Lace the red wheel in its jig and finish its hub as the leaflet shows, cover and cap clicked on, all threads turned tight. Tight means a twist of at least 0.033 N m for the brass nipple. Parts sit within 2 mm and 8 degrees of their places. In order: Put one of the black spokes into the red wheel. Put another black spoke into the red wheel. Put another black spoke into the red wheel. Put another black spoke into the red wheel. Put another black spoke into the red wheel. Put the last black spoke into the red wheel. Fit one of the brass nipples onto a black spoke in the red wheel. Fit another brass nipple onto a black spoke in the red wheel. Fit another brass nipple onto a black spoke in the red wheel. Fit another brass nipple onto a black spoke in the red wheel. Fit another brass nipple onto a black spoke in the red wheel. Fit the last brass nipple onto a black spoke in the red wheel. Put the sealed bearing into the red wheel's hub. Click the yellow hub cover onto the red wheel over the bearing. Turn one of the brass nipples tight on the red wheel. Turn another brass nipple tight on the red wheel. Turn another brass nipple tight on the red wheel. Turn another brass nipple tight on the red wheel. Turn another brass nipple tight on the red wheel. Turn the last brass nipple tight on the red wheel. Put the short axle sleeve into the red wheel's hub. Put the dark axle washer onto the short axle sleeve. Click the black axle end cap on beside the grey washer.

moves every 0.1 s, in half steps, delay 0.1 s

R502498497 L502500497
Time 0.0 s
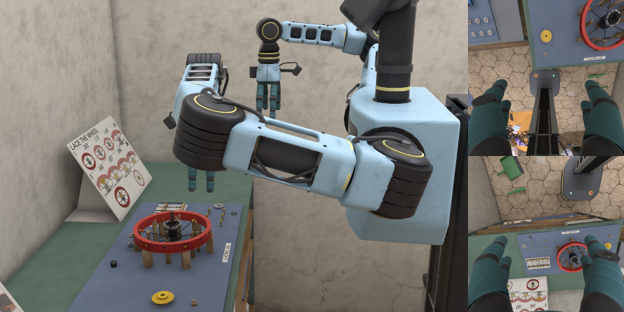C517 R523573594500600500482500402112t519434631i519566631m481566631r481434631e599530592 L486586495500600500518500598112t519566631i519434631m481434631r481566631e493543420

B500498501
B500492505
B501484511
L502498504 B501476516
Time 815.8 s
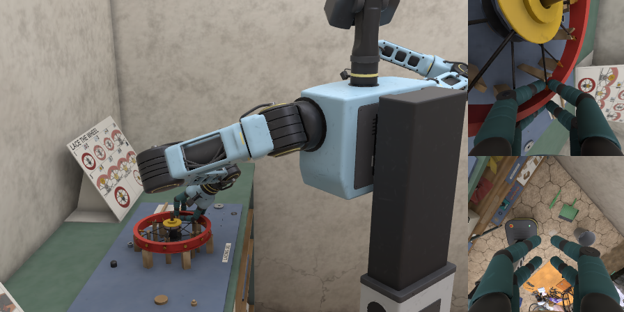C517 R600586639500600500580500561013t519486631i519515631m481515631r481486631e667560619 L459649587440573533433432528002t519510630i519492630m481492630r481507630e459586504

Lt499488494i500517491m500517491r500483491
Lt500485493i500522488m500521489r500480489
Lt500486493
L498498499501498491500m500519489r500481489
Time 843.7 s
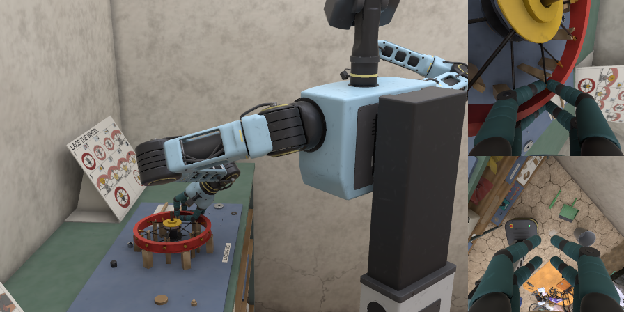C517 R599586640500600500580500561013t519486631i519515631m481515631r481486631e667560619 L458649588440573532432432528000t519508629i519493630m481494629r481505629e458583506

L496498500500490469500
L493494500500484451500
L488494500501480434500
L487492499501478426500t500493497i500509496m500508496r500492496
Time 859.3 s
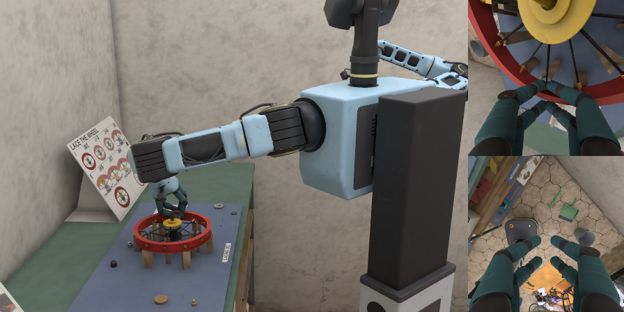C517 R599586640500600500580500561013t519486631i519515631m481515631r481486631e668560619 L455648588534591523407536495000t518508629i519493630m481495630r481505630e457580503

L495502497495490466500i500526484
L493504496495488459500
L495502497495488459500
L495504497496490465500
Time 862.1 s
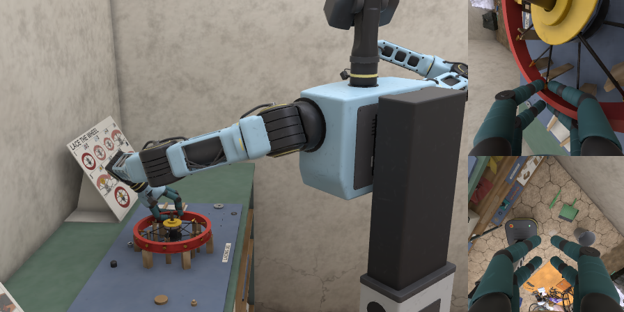C517 R599586640500600500580500561013t519486631i519515631m481515631r481486631e668560619 L453647587562574524427566483004t518510629i519490630m481492630r481509630e460585512

L479420489489492507500t501509502i500490501r500511501
L460432477471474520500t501506502
L436458467454454533500m500496500
L419482457445436543500r500502500
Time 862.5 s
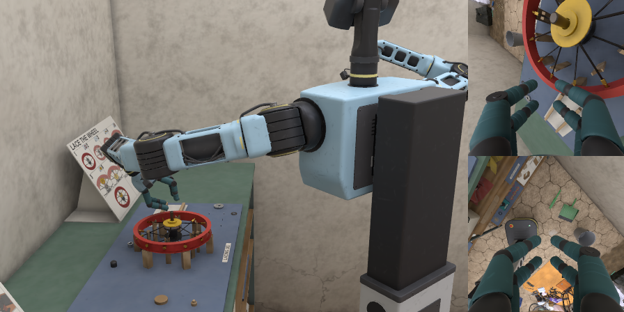C517 R599586639500600500580500561013t519486631i519515631m481515631r481486631e668560619 L446636584551583520425555464026t519521631i519479631m481480631r481520631e457577508

L411492454445426551500
L407496452455420554500
L405498453462418557500
L411506454475422555500
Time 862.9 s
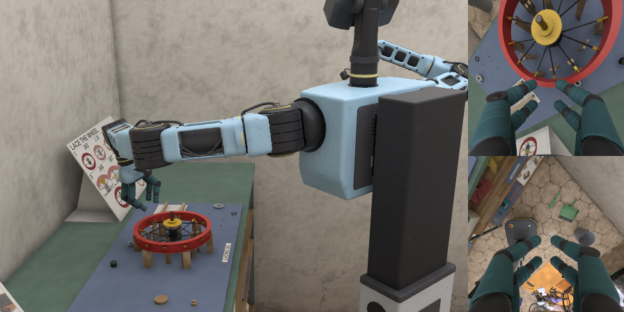C517 R599586640500600500580500561013t519486631i519515631m481515631r481486631e667560619 L431635577521597511437522426026t519521631i519479631m481479631r481521631e456572505

L419518459483430551500
L447532472492452535500
L473540483
L493532493
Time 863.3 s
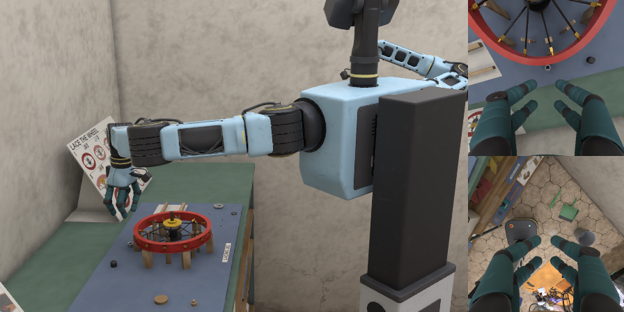C517 R599586639500600500580500561013t519486631i519515631m481515631r481486631e668560619 L418639571492600504466501406026t519521631i519479631m481479631r481521631e456570501

L499518497
L501506498499500502500
hold
hold
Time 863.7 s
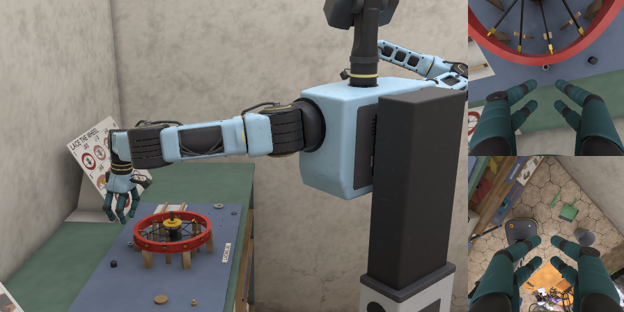C517 R599586639500600500580500561013t519486631i519515631m481515631r481486631e667560619 L417642571490600503467500406026t519521631i519479631m481479631r481521631e456572501

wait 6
L503474499
L503454499
L503450499502500501500
L501466498
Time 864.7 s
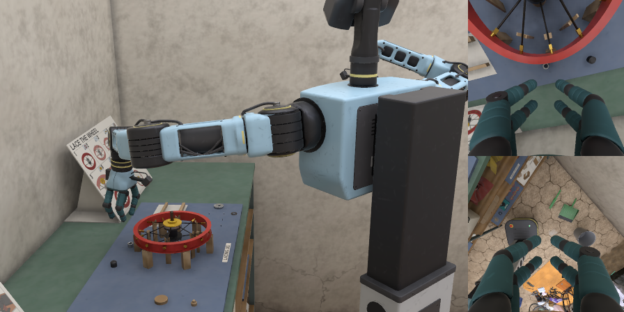C517 R599586640500600500580500561013t519486631i519515631m481515631r481486631e667560619 L418639571490599503467500406026t519521631i519479631m481479631r481521631e456571501

L501482498
hold
hold
hold
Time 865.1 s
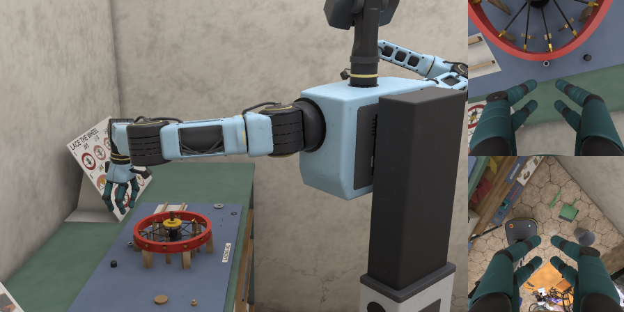C517 R599586639500600500580500561013t519486631i519515631m481515631r481486631e667560619 L418635571490599504467500406026t519521631i519479631m481479631r481521631e455569500

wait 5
L501520498
L501542498
L502558497e500516514
L502562497e502514513
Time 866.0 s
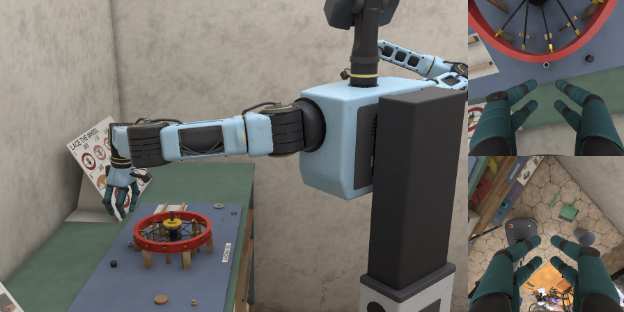C517 R599586639500600500580500561013t519486631i519515631m481515631r481486631e668560619 L418639571490599503467500406026t519521631i519479631m481479631r481521631e456570500

L502562497
L503562499
L501562498
L501560498
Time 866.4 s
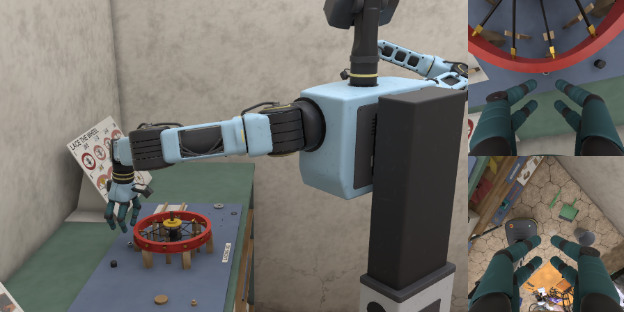C517 R599586639500600500580500561013t519486631i519515631m481515631r481486631e668560619 L418651571490599503467500406026t519521631i519479631m481479631r481521631e456574503

L501550498
L501538498
L503528499
L502524497
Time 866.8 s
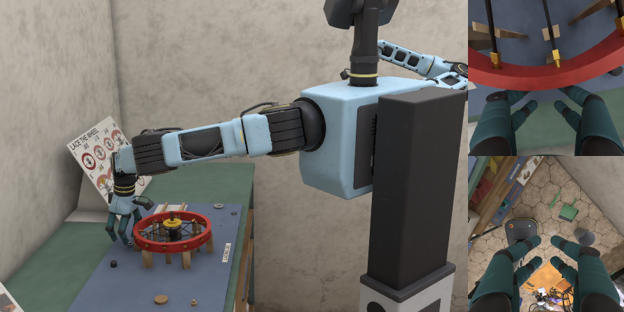C517 R599586640500600500580500561013t519486631i519515631m481515631r481486631e668560619 L418659571490599503467500406026t519521631i519479631m481479631r481521631e457577505

L502518497
L501512498
L501506498
hold
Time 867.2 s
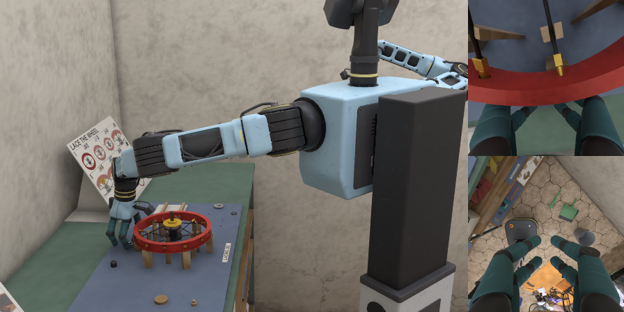C517 R599586639500600500580500561013t519486631i519515631m481515631r481486631e668560619 L418662571490599503467500406026t519521631i519479631m481479631r481521631e457578506

hold
L501500498t500495500i500505500m500504500r500496500
hold
Lt500495500i500505500r500496500
Lt500495500i500505500m500504500r500496500
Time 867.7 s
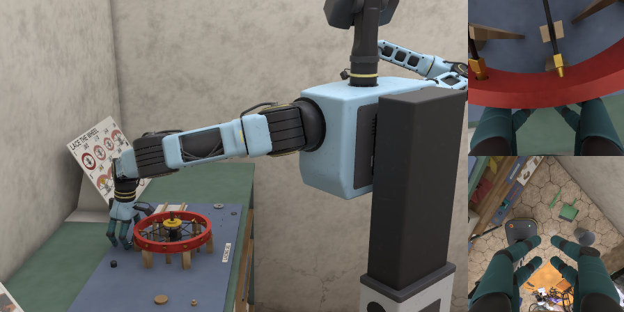C517 R599586639500600500580500561013t519486631i519515631m481515631r481486631e668560619 L418662571490599504467500406020t519518631i519482631m481481631r481519631e457579506

Lt500495500i500505500m500504500r500496500
Lt500495500i500505500m500504500r500496500
Lt499500500i500500499m500504500r500496500
Li500500499m500504500r500496500
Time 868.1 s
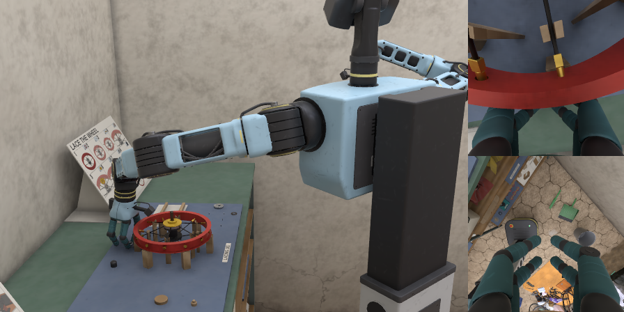C517 R599586639500600500580500561013t519486631i519515631m481515631r481486631e668560619 L418662571490599504467500406012t519514632i519485632m481485631r481515631e457579506

Lt500501499m500504500r500496500
Lm500504500r500496500
Lm500504500r500496500
Lm500504500r500496500
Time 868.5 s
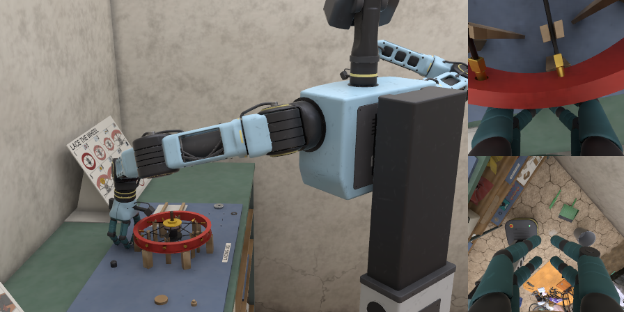C517 R599586640500600500580500561013t519486631i519515631m481515631r481486631e668560619 L418662571490599503467500406014t519515631i519485631m481489631r481510631e457579506

Lm500504500r500501500
Lm500504500
Lt500498499i500503499m500502499r500497499
Lt500495498i500508497m500506496r500490496
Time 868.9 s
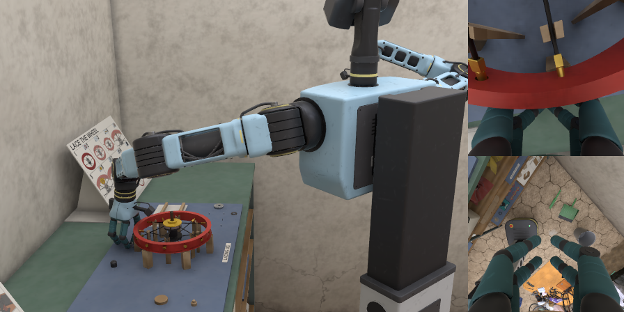C517 R599586639500600500580500561013t519486631i519515631m481515631r481486631e668560619 L418662571490599504467500406014t519515631i519485631m481494631r481509631e457579506

Lt500492497i500513495m500510494r500486494
hold
hold
hold
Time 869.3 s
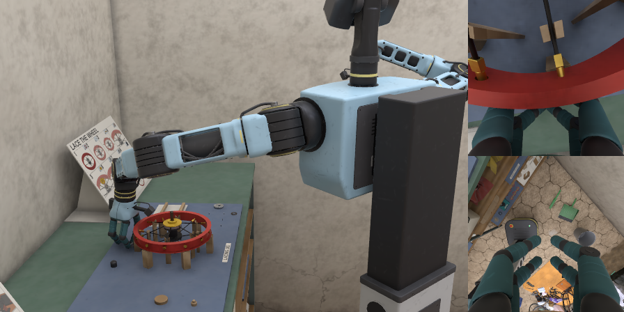C517 R599586639500600500580500561013t519486631i519515631m481515631r481486631e668560619 L418662571490599504467500406010t519513630i519487630m481495630r481506630e457579506

L501488498
L501474498
L501450498
L504426498
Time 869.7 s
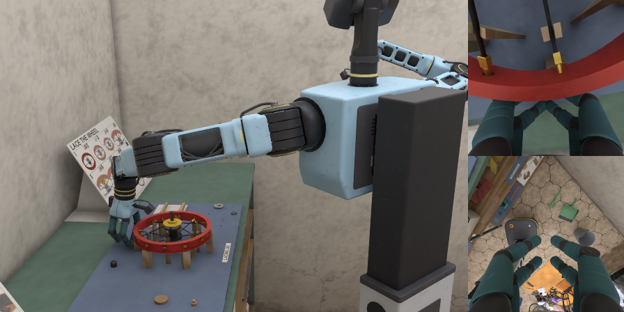C517 R599586640500600500580500561013t519486631i519515631m481515631r481486631e668560619 L418660571490599504467500406010t519513630i519487630m481495630r481506630e457578505

L508398498
L519380495501504498500
L549380490499510497500
L582394482498518499500
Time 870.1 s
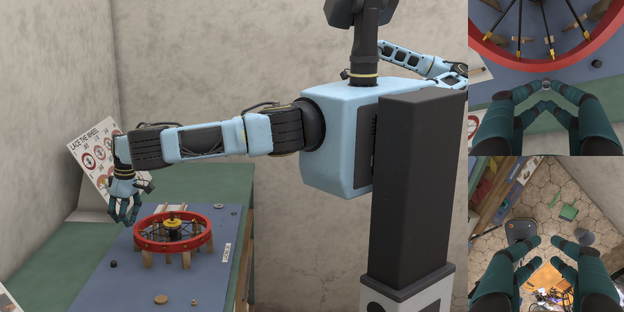C517 R599586640500600500580500561013t519486631i519515631m481515631r481486631e668560619 L421640570490599504465501406010t519513630i519487630m481495630r481506630e456571498

L613416478498526499500
L628436476498530499500
L626454475498528499500
L613470478499526497500
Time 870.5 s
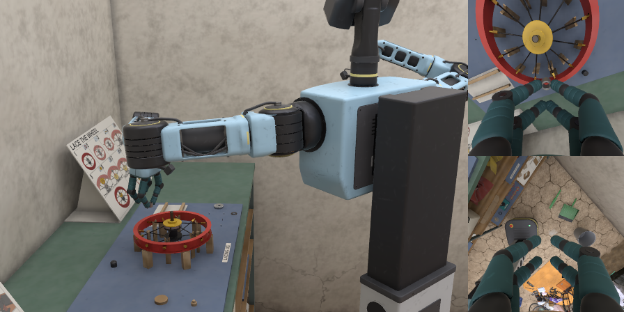C517 R600586639500600500580500561013t519486631i519515631m481515631r481486631e668560619 L441628567490599506451500413010t519513630i519487630m481495630r481506630e457567488

L578494485499518497500
L543512491
L517524496
L507526497
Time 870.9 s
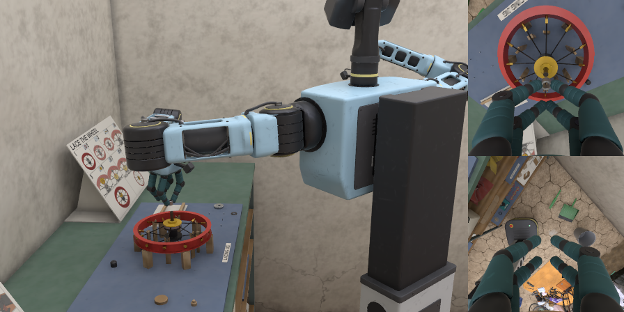C517 R600586639500600500580500561013t519486631i519515631m481515631r481486631e667560619 L450628565491599506444500417010t519513630i519487630m481495630r481506630e457567485

L502518497
hold
hold
hold
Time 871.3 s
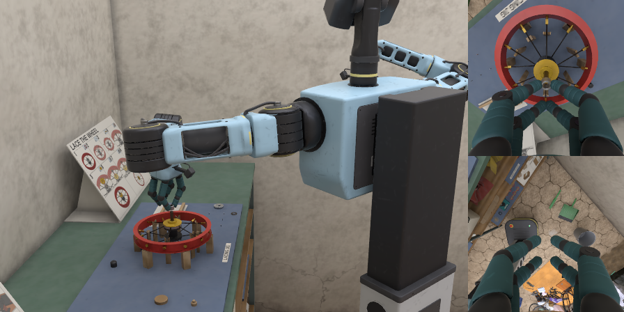C517 R599586639500600500580500561013t519486631i519515631m481515631r481486631e667560619 L451631565491599506444500417010t519513630i519487630m481495630r481506630e457568485

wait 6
L503500499e499496506
L503504499498500499500e497494508
hold
L501504498
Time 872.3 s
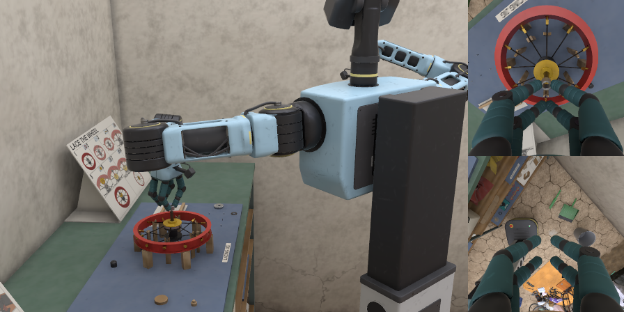C517 R599586639500600500580500561013t519486631i519515631m481515631r481486631e667560619 L451631565492599506444500417010t519513630i519487630m481495630r481506630e457567485

L501504498
L501506498
L501508498
L501508498
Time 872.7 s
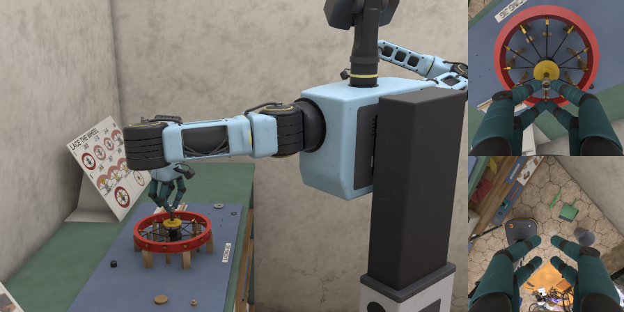C517 R599586640500600500580500561013t519486631i519515631m481515631r481486631e667560619 L451632565492600505444500417010t519513630i519487630m481495630r481506630e457567486

L501512498
L501514498
L501516498
L501516498
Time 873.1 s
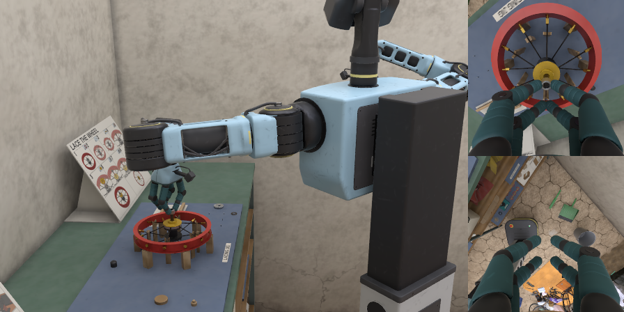C517 R599586640500600500580500561013t519486631i519515631m481515631r481486631e667560619 L451634565492600505444500417010t519513630i519487630m481495630r481506630e457568486

L501516498
L501516498
L501512498
L501508498t500495498i500508497m500507496r500492496
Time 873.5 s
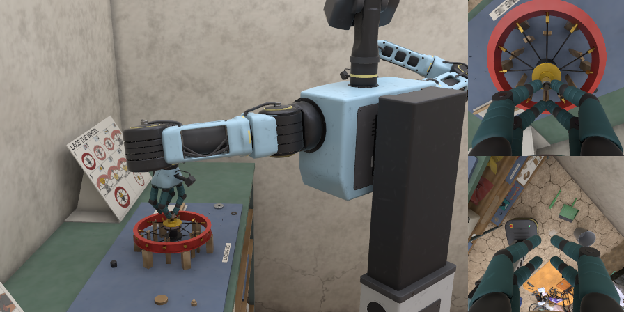C517 R599586640500600500580500561013t519486631i519515631m481515631r481486631e667560619 L451637565492600505444500417010t519513630i519487630m481495630r481506630e457568486

L501504498t500498499i500503499m500502499r500497499
Lt500501500i500499500m500499500r500501500
Lt500503500i500497500m500497500r500504500
Lt500505500i500495500m500495500r500505500
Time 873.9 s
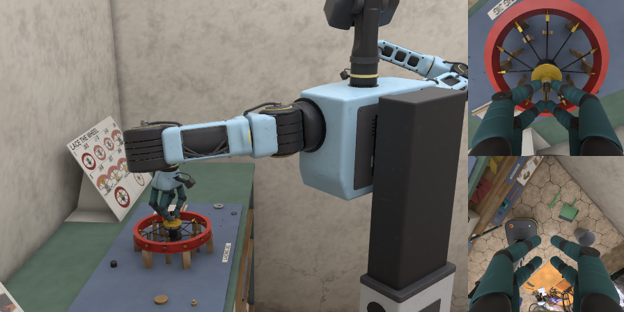C517 R599586639500600500580500561013t519486631i519515631m481515631r481486631e667560619 L451638565492600505444500417012t519514630i519486630m481493630r481507630e457569487

Lt500507500i500493500m500489500r500511500
Lt500504501i500496501m500489501r500510501
Lt500501501r500508501
hold
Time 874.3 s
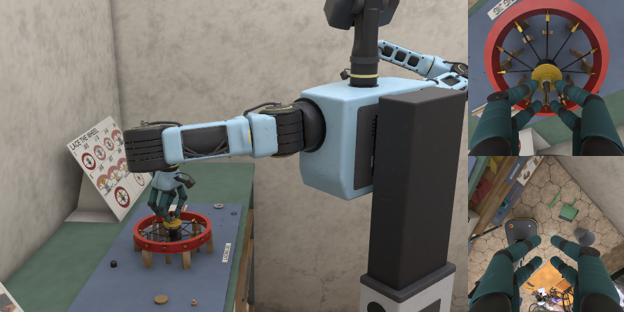C517 R599586640500600500580500561013t519486631i519515631m481515631r481486631e667560619 L451638565492600505444500417024t519521631i519480631m481483630r481517631e457569487

L501494498
L501488498r500502500
L501482498r500501500
L501480498
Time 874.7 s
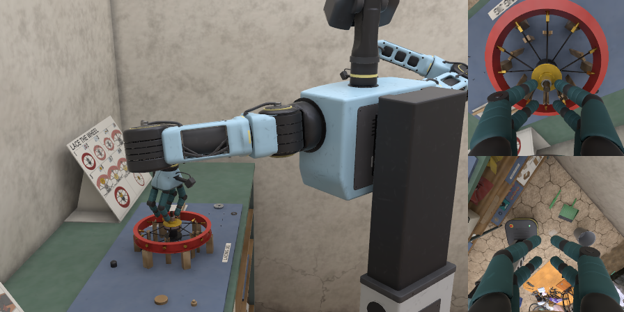C517 R599586640500600500580500561013t519486631i519515631m481515631r481486631e667560619 L451637565492600505444500417024t519520631i519480631m481481631r481519631e457568486

L501484498
L501490498
hold
hold
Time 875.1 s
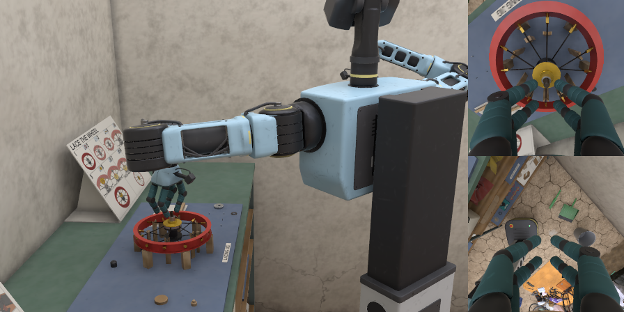C517 R599586639500600500580500561013t519486631i519515631m481515631r481486631e667560619 L451635565492600505444500417024t519520631i519480631m481481631r481520631e457568486

hold
L501474498
L501452498
L501438498
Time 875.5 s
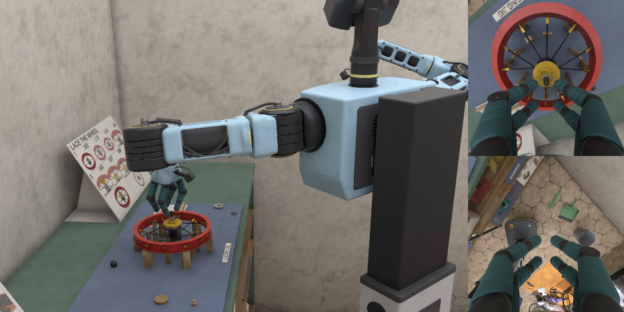C517 R599586640500600500580500561013t519486631i519515631m481515631r481486631e667560619 L451633565492600505444500417024t519520631i519480631m481481631r481520631e457568486

L502444497
L501462498
L501482498
hold
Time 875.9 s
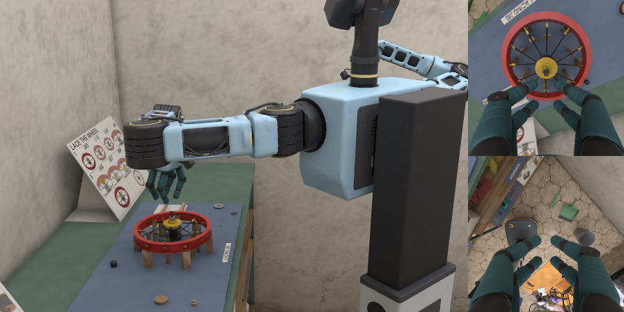C517 R599586639500600500580500561013t519486631i519515631m481515631r481486631e667560619 L451624565492600505444500417024t519520631i519480631m481481631r481520631e457566485

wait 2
Lt500503501i500497501m500497501r500503501
Lt500514503i500486503m500486504r500514503
Lt500529503i500470503m500470504r500530503
Lt500539500i500460500m500460500r500540500
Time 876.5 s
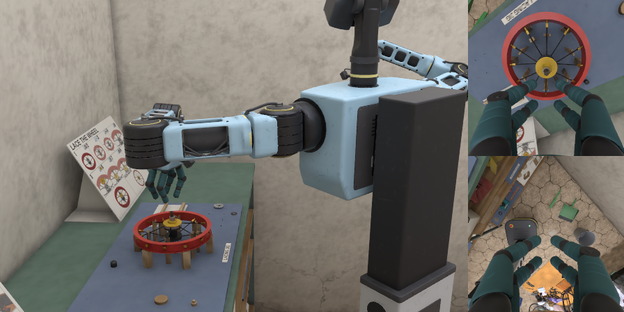C517 R599586639500600500580500561013t519486631i519515631m481515631r481486631e667560619 L451624565492600505444500417031t519524632i519477632m481478632r481523632e457566485

Lt500531497i500465497m500465497r500535497
Lt500520496
Lm500489497
hold
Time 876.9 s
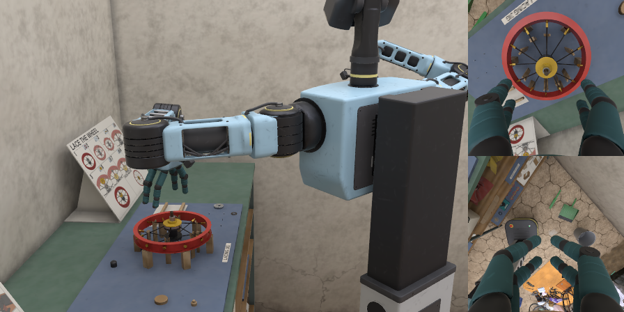C517 R599586640500600500580500561013t519486631i519515631m481515631r481486631e667560619 L451624565492600505444500417112t519564632i519436632m481437632r481564632e457566485

hold
L513504513497522501500t500488500i500511500m500511500r500488500
L526510530496548500500m500512500r500488500
L542518550492578497500t500489500i500511500m500511500r500489500
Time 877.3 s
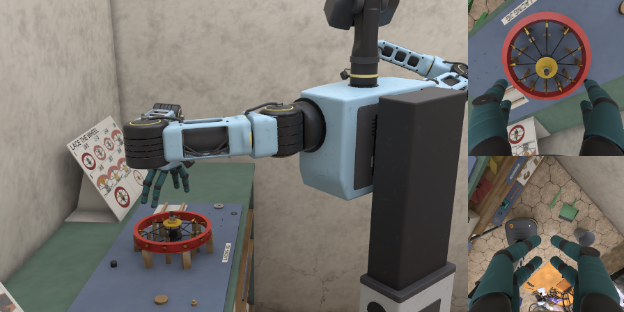C517 R599586639500600500580500561013t519486631i519515631m481515631r481486631e667560619 L452624566492600505439499421105t519560632i519439632m481439632r481561632e456566488

L553524563490598496500t500489499i500510499m500510499r500490499e490502576
L560528570490610496500t500489498i500510499m500511499r500489499
L563528572493616496500t500489493i500510497m500511495r500489495
L565528573493618496500t500485485i500511489m500512488r500488488
